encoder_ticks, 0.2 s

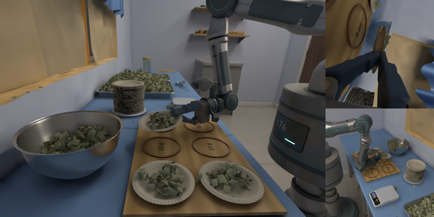R joints 33 69 127 -59 -94 77, 534 -77 106, 90 43 -8, 7 3 100, 1. Torso joints 221. Base. Camera 617 531 342, -6 -94 -33, -100 5 3
2426,2829,3487,1381,983,2923,1,221,0,0,2048

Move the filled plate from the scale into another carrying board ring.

2371,2831,3499,1393,973,2914,0,221,0,0,2048
